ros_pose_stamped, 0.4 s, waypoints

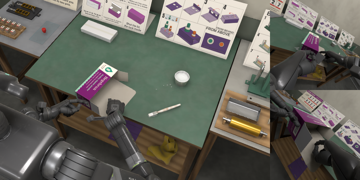R 429 -96 794, 16 14 -98, 89 40 21, 0, tips 32 78 95, 29 110 121, 5 40 64, -10 38 59, -22 37 54. L 327 4 861, 17 -87 -45, -97 -22 7, 0, tips 33 -78 94, 29 -110 121, 5 -40 64, -10 -38 58, -22 -37 55. Base. Camera -190 -486 1976, 54 24 -81, 42 -91 1
right_pose: {position: {x: 0.4289, y: -0.0956, z: 0.7935}, orientation: {x: 0.536, y: 0.837, z: 0.106, w: 0.030}}
right_gripper: {position: 0.0000}
right_thumb: {thumb_x: 0.0323, thumb_y: 0.0780, thumb_z: 0.0946}
right_index: {index_x: 0.0290, index_y: 0.1104, index_z: 0.1212}
right_middle: {middle_x: 0.0054, middle_y: 0.0404, middle_z: 0.0642}
right_ring: {ring_x: -0.0099, ring_y: 0.0375, ring_z: 0.0587}
right_little: {little_x: -0.0223, little_y: 0.0371, little_z: 0.0541}
left_pose: {position: {x: 0.3267, y: 0.0041, z: 0.8607}, orientation: {x: 0.677, y: -0.518, z: 0.390, w: 0.347}}
left_gripper: {position: 0.0000}
left_thumb: {thumb_x: 0.0331, thumb_y: -0.0783, thumb_z: 0.0941}
left_index: {index_x: 0.0285, index_y: -0.1098, index_z: 0.1212}
left_middle: {middle_x: 0.0054, middle_y: -0.0402, middle_z: 0.0642}
left_ring: {ring_x: -0.0102, ring_y: -0.0381, ring_z: 0.0584}
left_little: {little_x: -0.0223, little_y: -0.0374, little_z: 0.0550}
base: {forward: 0.0000, left: 0.0000, turn_left: 0.000}

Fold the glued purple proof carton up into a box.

right_pose: {position: {x: 0.4275, y: -0.0955, z: 0.7893}, orientation: {x: 0.537, y: 0.838, z: 0.097, w: 0.024}}
right_thumb: {thumb_x: 0.0327, thumb_y: 0.0781, thumb_z: 0.0953}
right_index: {index_x: 0.0280, index_y: 0.1043, index_z: 0.1233}
right_middle: {middle_x: 0.0054, middle_y: 0.0404, middle_z: 0.0641}
right_ring: {ring_x: -0.0098, ring_y: 0.0379, ring_z: 0.0591}
right_little: {little_x: -0.0222, little_y: 0.0371, little_z: 0.0540}
left_pose: {position: {x: 0.3268, y: 0.0054, z: 0.8595}, orientation: {x: 0.673, y: -0.523, z: 0.391, w: 0.347}}
left_thumb: {thumb_x: 0.0334, thumb_y: -0.0776, thumb_z: 0.0939}
left_index: {index_x: 0.0294, index_y: -0.1106, index_z: 0.1206}
left_middle: {middle_x: 0.0054, middle_y: -0.0395, middle_z: 0.0642}
left_ring: {ring_x: -0.0102, ring_y: -0.0381, ring_z: 0.0583}
left_little: {little_x: -0.0217, little_y: -0.0377, little_z: 0.0556}
base: {forward: 0.0004, left: -0.0001, turn_left: 0.000}
